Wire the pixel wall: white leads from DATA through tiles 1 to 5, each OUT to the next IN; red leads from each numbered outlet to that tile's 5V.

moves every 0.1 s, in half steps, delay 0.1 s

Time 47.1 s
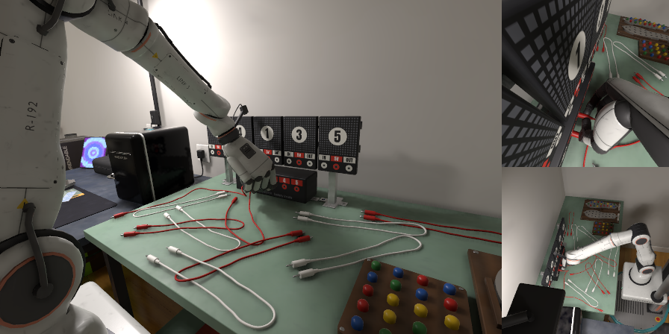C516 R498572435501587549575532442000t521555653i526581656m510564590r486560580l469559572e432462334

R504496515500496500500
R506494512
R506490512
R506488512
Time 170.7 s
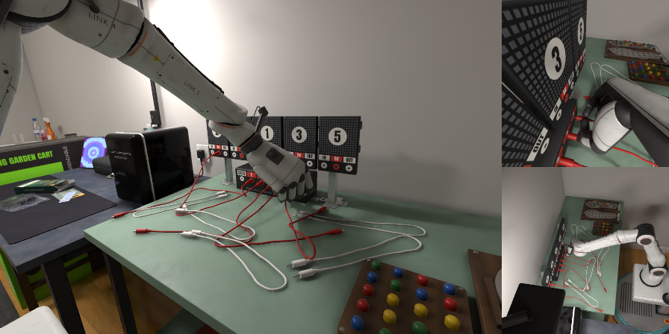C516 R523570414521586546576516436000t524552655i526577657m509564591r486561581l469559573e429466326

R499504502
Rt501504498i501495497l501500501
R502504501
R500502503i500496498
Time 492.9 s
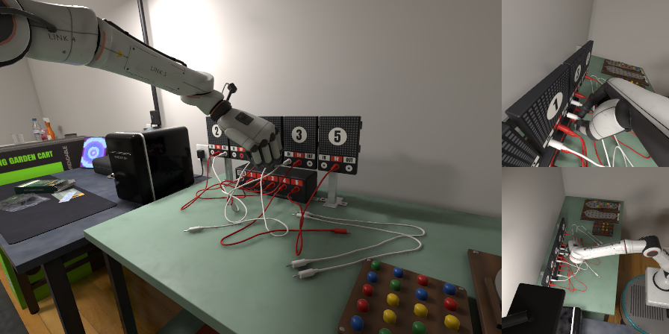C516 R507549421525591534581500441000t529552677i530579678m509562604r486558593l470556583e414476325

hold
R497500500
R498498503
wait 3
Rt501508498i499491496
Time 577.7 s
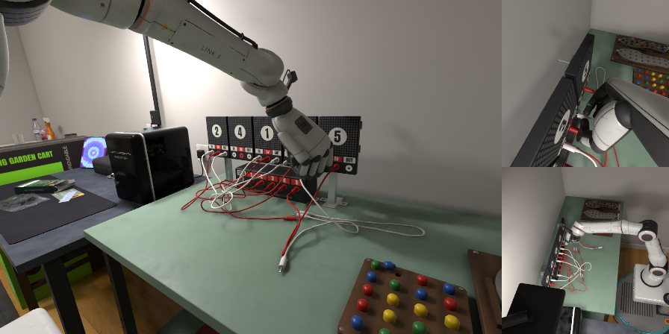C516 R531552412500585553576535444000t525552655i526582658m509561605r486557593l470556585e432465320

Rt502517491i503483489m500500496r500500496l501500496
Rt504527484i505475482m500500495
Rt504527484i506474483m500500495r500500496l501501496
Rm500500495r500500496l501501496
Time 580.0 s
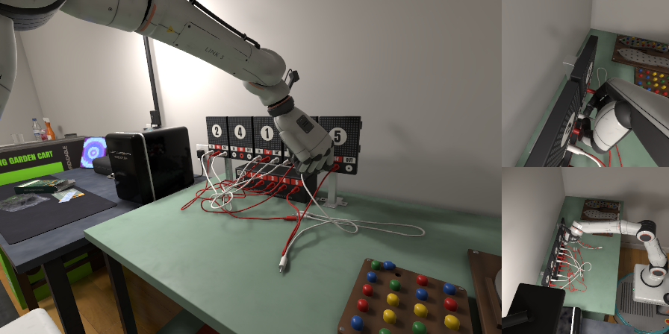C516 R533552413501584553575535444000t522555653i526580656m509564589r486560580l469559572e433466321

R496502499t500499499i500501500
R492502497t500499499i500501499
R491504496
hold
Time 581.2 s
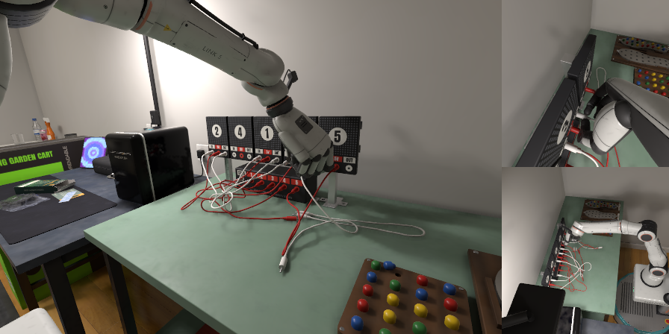C516 R532552412500585553576535444000t523552654i526583656m509561602r486557591l470555582e433466321

Rt503519490i504481490m500500495r500500496l501501497
Rt504527485i505475485
Rm500500495r500500496l501501496
Ri502476485m500500496r500500496l501501496
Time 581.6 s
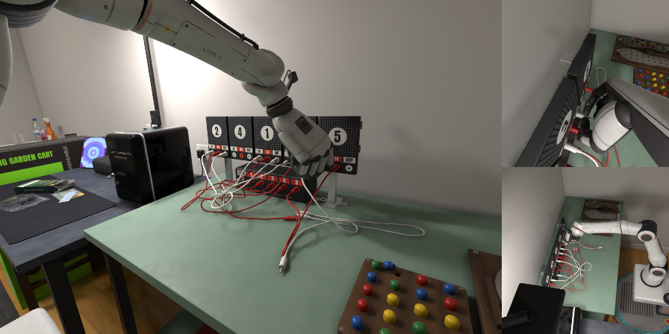C516 R532552412500585553575535444000t525554653i529580655m509562602r486557591l470556582e433466321

Rm500500496r500500496
Rm500500496r500501496l500501497
Rm500500496r500501496l500501497
Rm500500496r500501496l500501497
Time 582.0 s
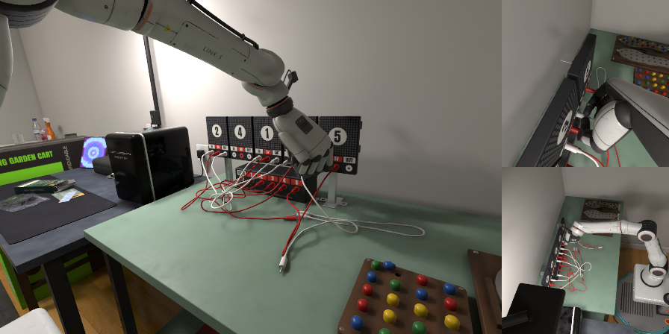C516 R532552413500585553575535444000t524555653i527580655m509562596r486557586l470557577e433466321

R499500502m500500496r499501496l500501497
R499498504
R503498510m500501497r499502498l500501498
R505496513
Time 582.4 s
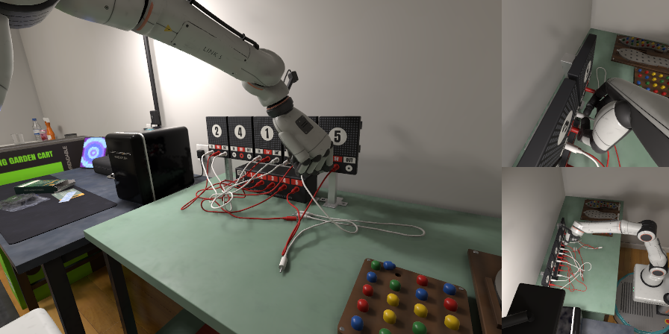C516 R532552413500585553575535444000t524555653i526580655m509562591r486559581l469559573e433466321

R507496517
R507496517m500501500r500502499
R506496516
hold
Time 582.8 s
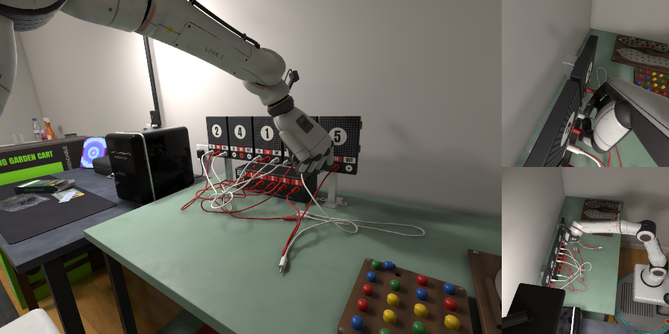C516 R533552413500585553575535444000t520555653i526580655m509563589r486560580l469559572e434466322

hold
hold
R501500508
R499500504
R497502500
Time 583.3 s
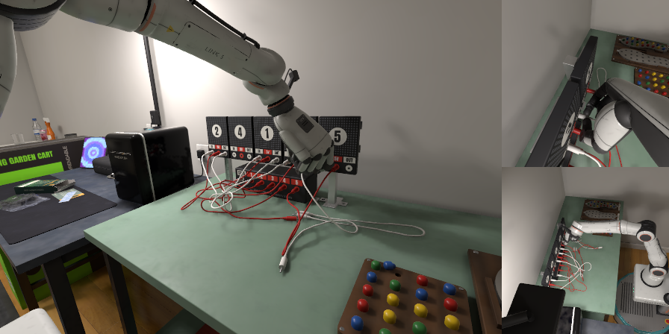C516 R533551413501585553575535444000t520555653i526580655m509564589r486561579l469559572e434466322

R497502498
R499502502
R501502506
hold
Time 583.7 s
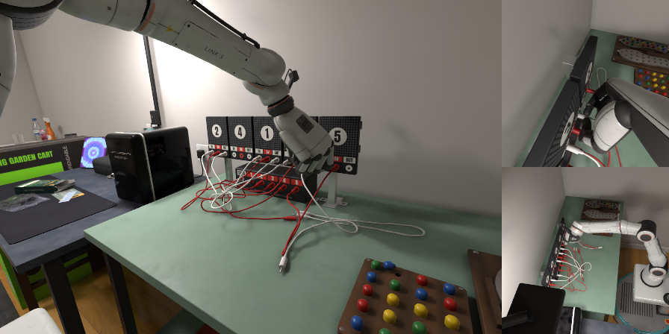C516 R533552413500585553575535444000t521555653i527580655m509564589r486561579l469559572e433466321

R501500506
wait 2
Rt504513494i502487494
Rt501500500i500499500
Rt500499500i500501500
Rt500499500i500502500
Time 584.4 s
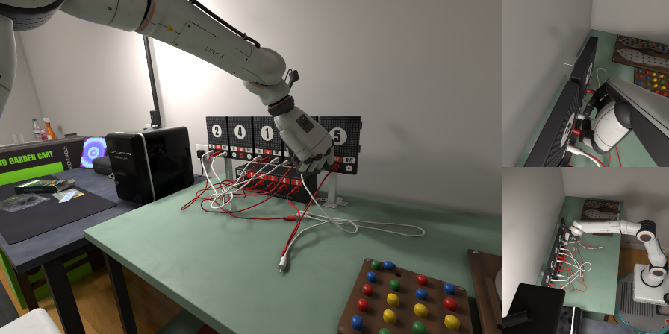C516 R533551413500585553575535444000t520554654i526580655m509564589r486561579l469559572e433466321

Rt501499499
Ri500501500
hold
hold
hold
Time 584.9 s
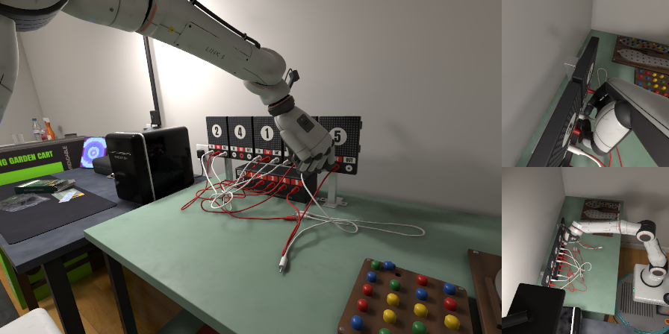C516 R533551414501585553575534444000t521552653i526582655m509564589r486561579l469559572e434466322

hold
Ri500501499
Rr501500500l499500500
R496500499
R495496497
R490490490
R484480484t501499501i500500501m500499503r499499502l501500502
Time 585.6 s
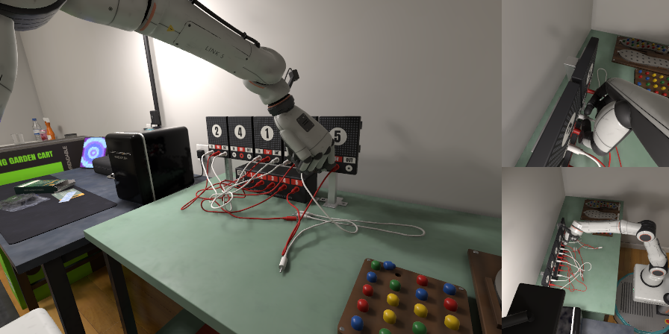C516 R533551414500585553575534444000t521552653i526583654m509564589r487561579l468559572e433466321

R477472474t502498501m500499508l502497507
R471470462500498497500t502498501i499501501m500498510r499497509
R473470456500492490500t502498501i499501501m500500509r500499506l501499503
R479474453498486479500m499500507r500499504l501498504
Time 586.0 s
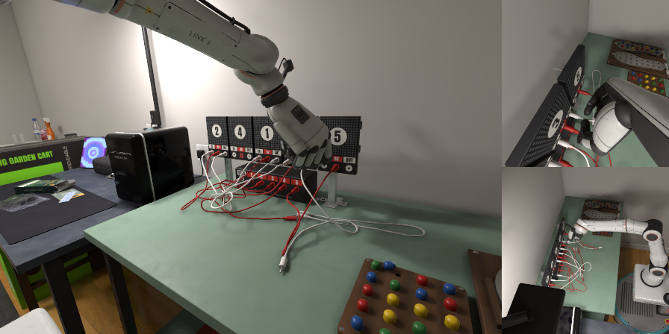C516 R529546408501585553576534445001t522550654i526583655m509562597r486559583l469557577e428463315

R489482453498480469500m499500503r500500503l501498504
R494490457501472461500t501500500m500500503
R499496457502468460500t501500500m500500503r500500503l501500503
R499500457504466461500r500500503
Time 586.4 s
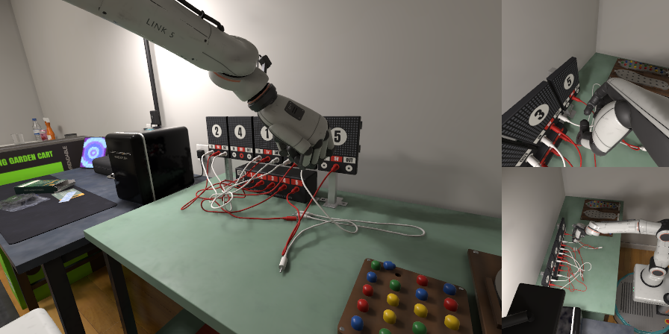C516 R527541398510583554589516458003t524549654i525585656m509562603r486558589l470555582e417458303

R497502459506466465500l500501502
R496508460508466469500r500499502
R497512459507466473500r500499502
R499514460505466479500
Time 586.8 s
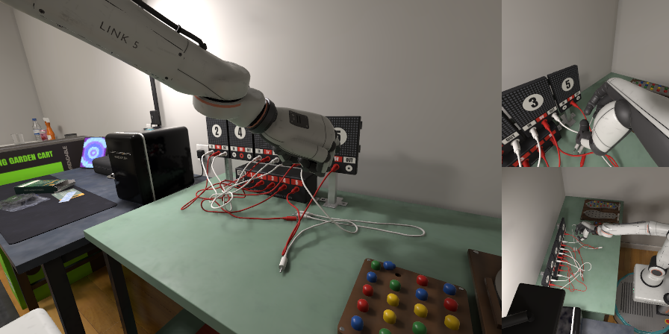C516 R528541388516577562599490487003t524549654i525585656m509561605r486558593l470555584e408457293

R503508458507466480500
R505510459506466485500
R505514459504464491500
R505518462503460495500
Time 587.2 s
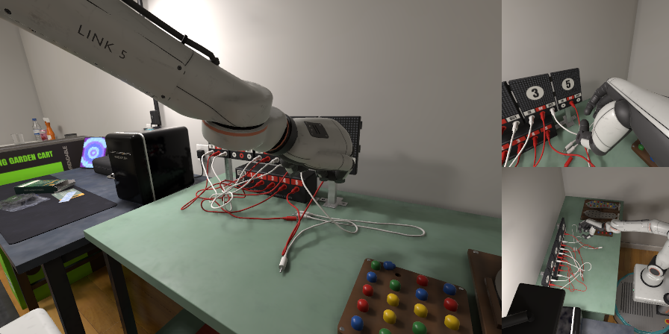C516 R528541380510573568597478509003t524549654i525585656m509561605r486557594l470555585e406457292

R507518463503458500500
R510520463502454501500
R510520463499450502500
R508520464496448502500
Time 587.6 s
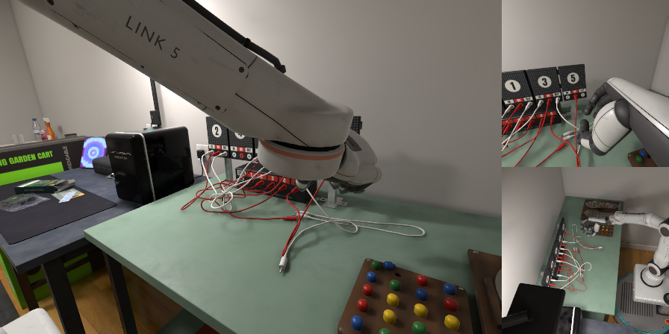C516 R529545372489572569589476539003t524549654i525585656m509561605r486557594l470555585e419458295

R508520469494446501500
R508522471492446501500
R509522474488446499500
R506522477487446498500
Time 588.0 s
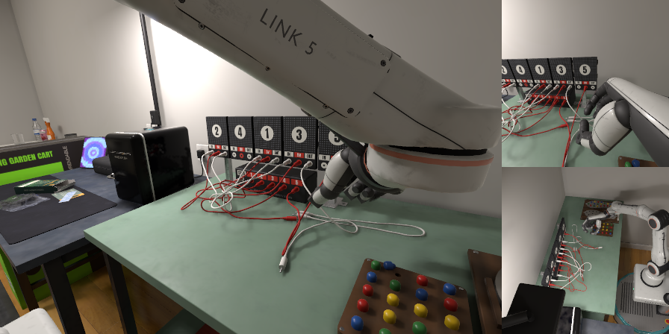C516 R529550362461575554563480575003t524549654i525585656m509561605r486557594l470555585e440463295

R503520482485446497500
R502520487482448494500
R502520487481450492500
R501520488480454493500i501500500
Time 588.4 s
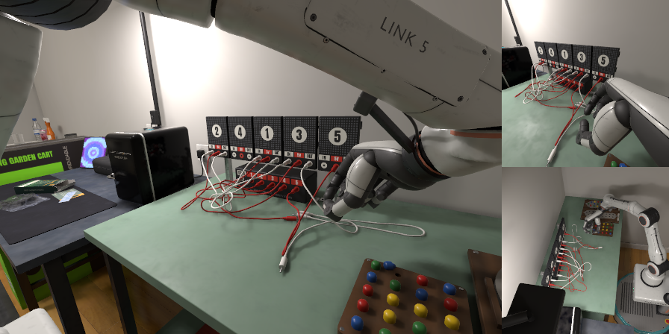C516 R529554357448580529533487594003t524549654i525585656m509561605r486557594l470555585e457472298

R500518490482460494500
R499514494488472496500
R498508496494484498500i499500500
hold
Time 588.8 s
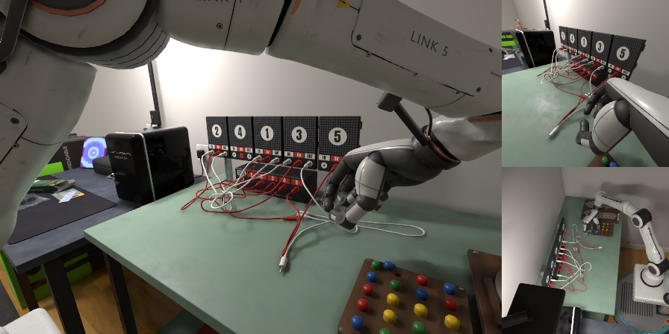C516 R530558353447585503503499600003t524549654i526585656m509562605r486557594l470555585e466480302

hold
hold
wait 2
R490498503500492497500t500498500i500501500
R483496507498484496500
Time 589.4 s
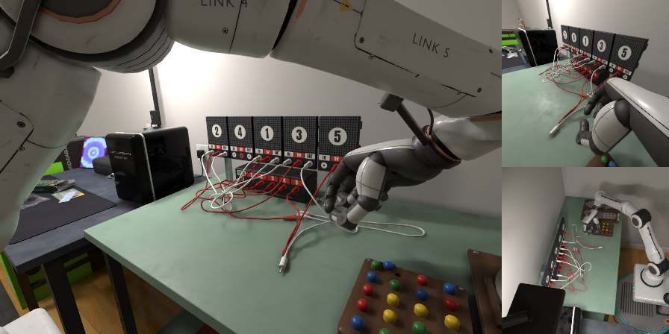C516 R530558352447585502502499600003t524549654i525585656m509562605r486557594l470555585e466481303

R472496512499470494500
R461500514499458494500
R457510516498452496500
R457522516497450498500
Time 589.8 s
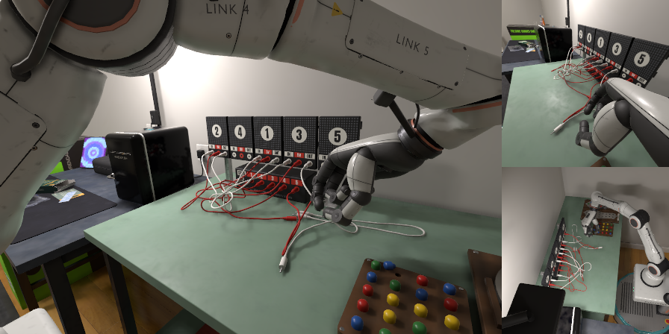C516 R525557354452587490481500598005t524547654i525586656m509562605r486557594l470555585e466481306

R457536516496448502500
R458546514495450507500
R458558514494450508500
R462562512496454509500
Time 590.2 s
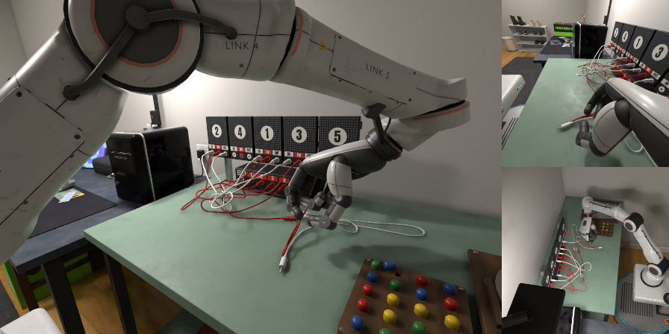C516 R519562356458587474450502586005t524547654i525586656m509562605r486557594l470555585e469486315

R471552509497466508500
R482534504498480506500
R489516502498490503500
hold
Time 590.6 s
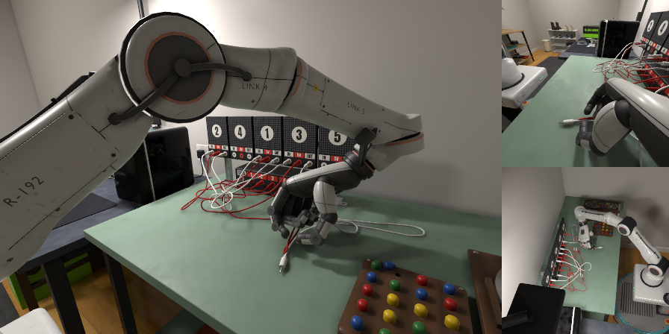C516 R513574357463583459426500567005t524547654i525586656m509562605r486557594l470555585e472493323

Rl501500500
hold
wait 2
R494502498
hold
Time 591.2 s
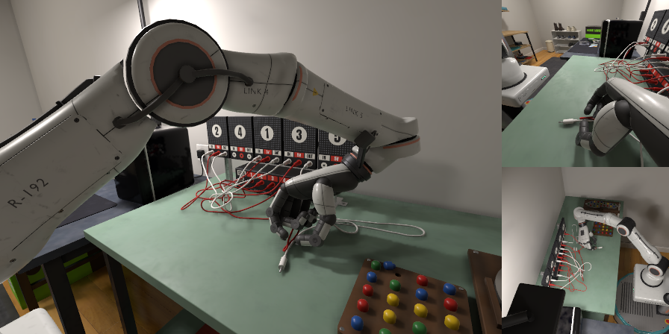C516 R512574357464583458425500566006t524547654i525586656m509562605r486557594l470555585e472494324

R493502500
hold
hold
hold
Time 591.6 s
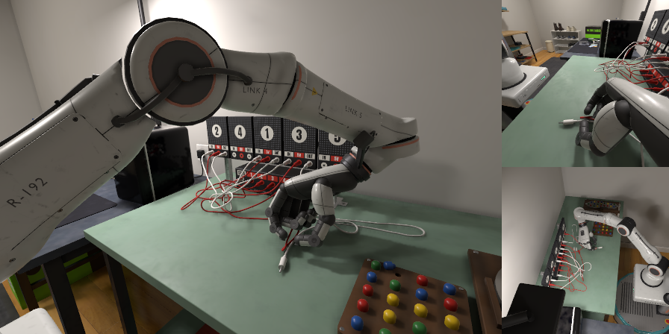C516 R512574357463583458425500566006t524547654i525586656m509562605r486557594l470555585e472494324

R495502497
R490500490503494500500
R484496481505488496500
R477494471506484495500
R473494466507480493500
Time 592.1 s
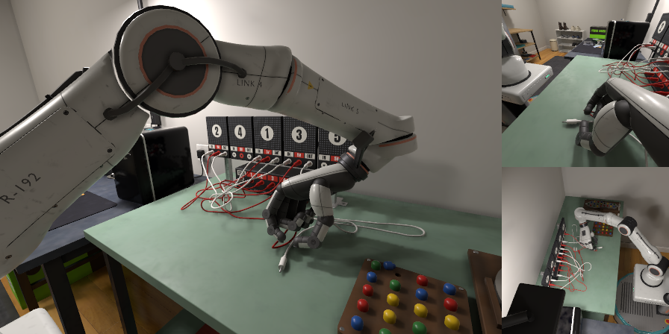C516 R511574355466584458422500563006t524547654i525586656m509562605r486557594l470555585e470491323

R477502471506482495500
R484510481505488496500
R491520489
R495524494500498500500
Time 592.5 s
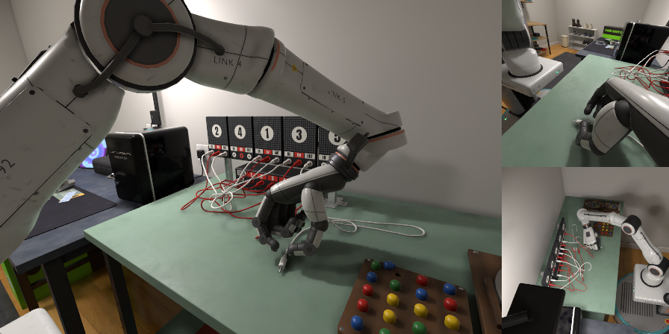C516 R507575349475587459415500552006t524547654i525586656m509562605r486557594l470555585e465485321

R495526497
R496524499
R498518499
R498512499
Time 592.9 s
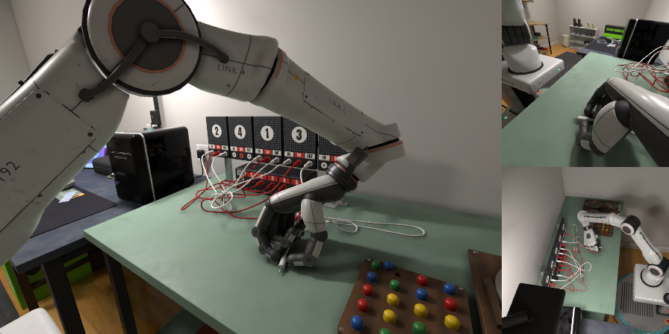C516 R507580348475587458414500552006t524547654i525586656m509562605r486557594l470555585e466486321

R497506500
R496506499
hold
Rt499500501i499501501
Rt499502501i500498501
Rt499504501i500496501
hold
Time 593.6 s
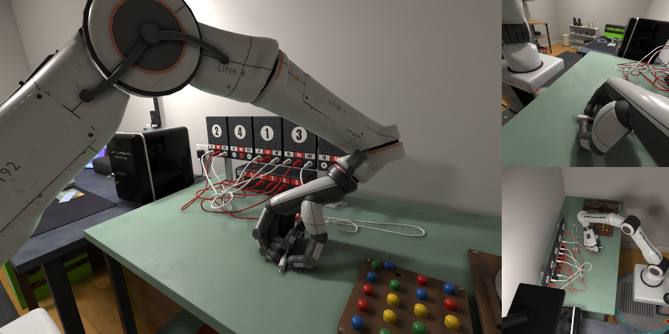C516 R507581348475588459414500552005t525548654i525585656m509562605r486557594l470555585e466486321

Rt499504500i500495500
Rt499503500i500495500
Rt499503500
Rt499500500i500499500
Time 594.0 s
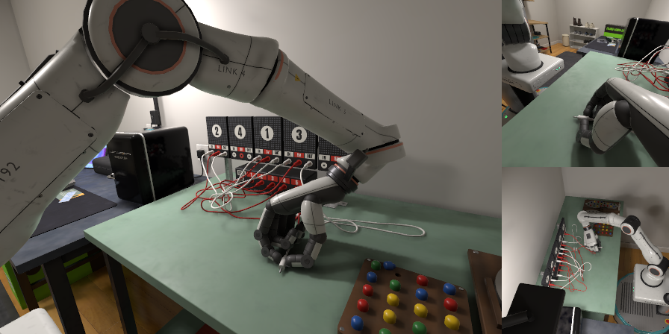C516 R507580348475588459414500552000t525551654i526581657m509561605r486557594l470555585e466486321

Rt500504498i501495498m500500497r500500497l500500498
Rt500507497i502492496m500499495r500500496l500500496
Rt500508497r500500496l501500496
Rm500500495r500500496l501501496
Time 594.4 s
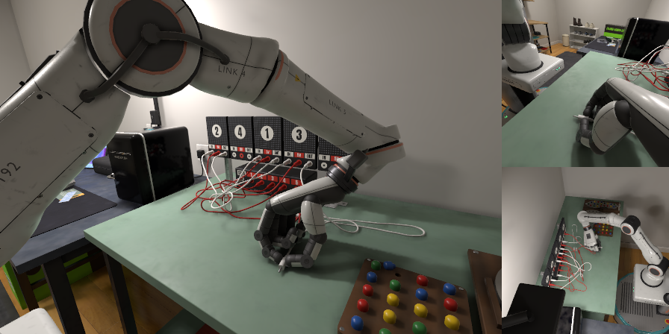C516 R507581348475588459414500552000t526552654i527578656m509561601r486557591l470556582e466486321

Rm500500495r500500496l501501496
Rr500500496
Ri501493497m500500496r500501496l500501497
Rm500500496r499501496l500501497
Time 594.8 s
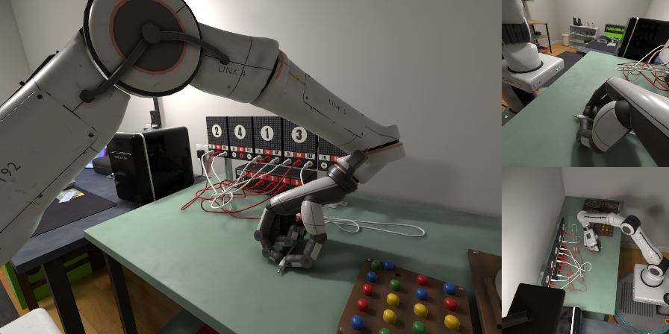C516 R507581348475588458414500552000t526552654i527578656m509561596r486557586l470557577e466486321

hold
R494502498t500508497m500501496r499501496l500501497
R493496495
R495490494
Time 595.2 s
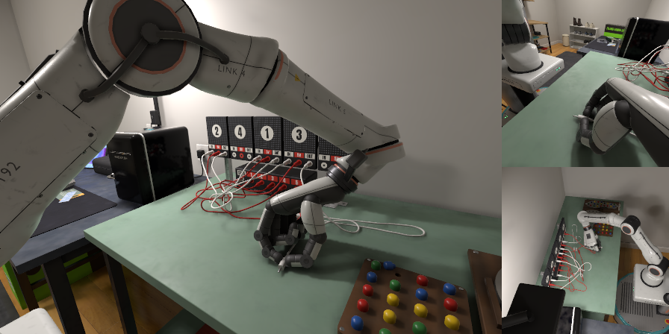C516 R507580348475587458414500552000t525552654i527578656m509562591r486558581l469558574e466486321

R493482493t500506498i500495498m500502498r500502499l500501499
R489478492500506500500t500503499i500497499m500502499
R484474491500510500500m500501500r500502500
R478468489499518502500t500504498i501496498m500500502l501500501
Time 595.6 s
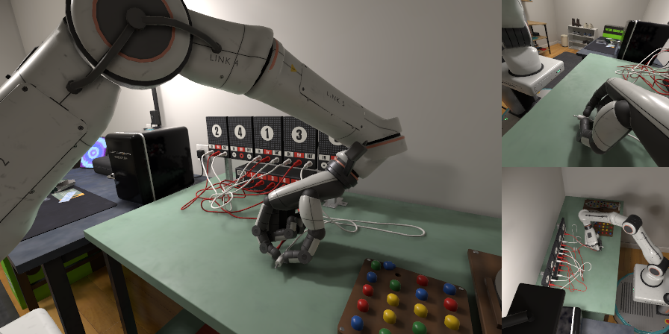C516 R506577347475588459415500553000t525552655i526578657m509564589r486560580l469559572e464484320

R471464489499526502500
R467464491500530500500r500500501
R465466497500530500500
R465472507502530501500t500505498i500495498m500500499r500500499
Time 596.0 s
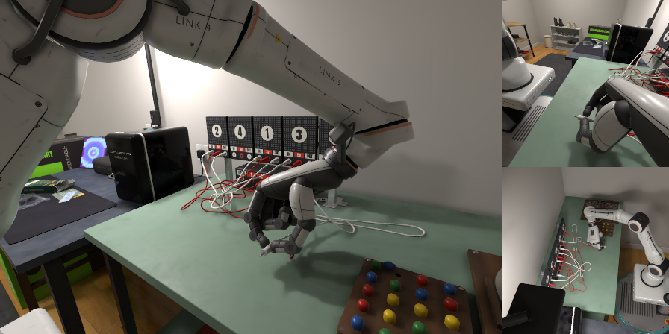C516 R500569345468587463425500567000t525552655i526578657m509564591r486560581l469559573e458476314

R465478514502530501500t500506497l500500499
R466482517500530500500t500505498r499501498
R464482519500530500500t500506497i501494497
R464480519500528500500t500507497m500500499
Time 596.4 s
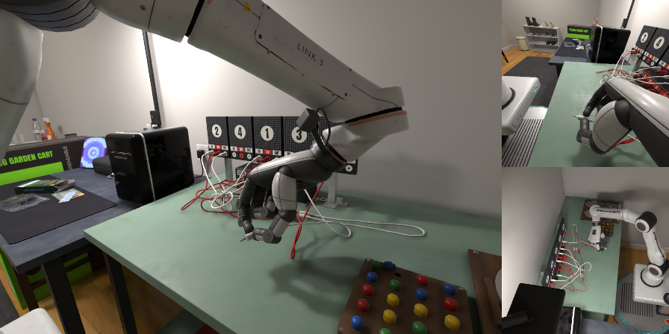C516 R492564349460587473444501583000t525552655i526578657m509564590r486561580l469559572e450470309

R464480519502530501500i502493496
R464482519503530500500t501509496i502492496
R466482517501528498500
R463480518500528500500i501492496
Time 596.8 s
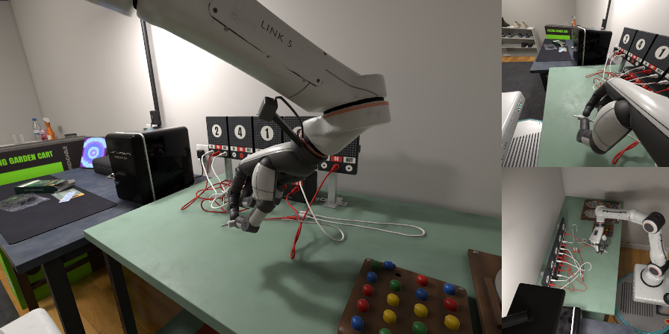C516 R484559353455587482464500593000t525553655i527578657m509564589r485561580l469559572e440464305

R466482517502528501500t501508496
R471486513503524500500
R479490509501518498500
R488494506
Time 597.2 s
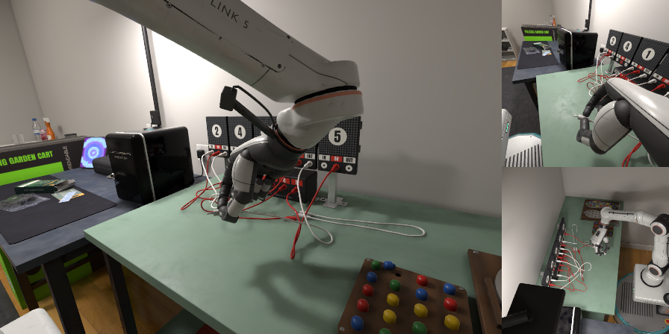C516 R478556357453588492482500598000t525553655i526578657m509564589r485561580l469559572e429460300

Ri501493496
Rt501507497i501494497
Rt500504498i500496498
Rm500500501
